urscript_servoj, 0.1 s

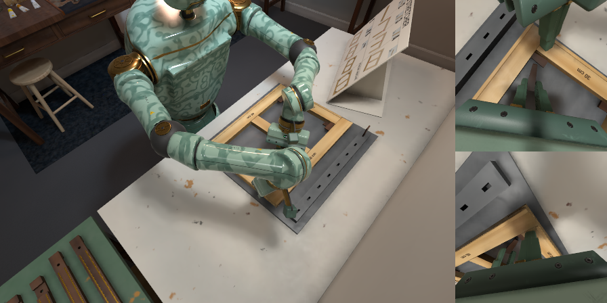R joints 112 18 -84 48 -129 133 2, 659 -174 40, -26 11 -96, -33 -94 -2, 0. L joints 100 5 -72 73 -131 91 -29, 635 -90 31, 18 -42 -89, -92 -39 0, 16. Torso joints 130. Base. Camera 835 -447 688, -44 36 -82, 70 71 -7
servoj([1.9469, 0.3192, -1.4720, 0.8299, -2.2458, 2.3209, 0.0352]) # right
rq_move(255) # right
servoj([1.7447, 0.0860, -1.2523, 1.2794, -2.2901, 1.5884, -0.5047]) # left
rq_move(217) # left
set_torso([0.130])
set_base([0.000, 0.000, 0.0000])

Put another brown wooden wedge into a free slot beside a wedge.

servoj([1.9435, 0.3185, -1.4718, 0.8296, -2.2457, 2.3191, 0.0365]) # right
servoj([1.7583, 0.0335, -1.2549, 1.2092, -2.2853, 1.5794, -0.5161]) # left
rq_move(254) # left
set_base([0.000, 0.000, 0.0002])
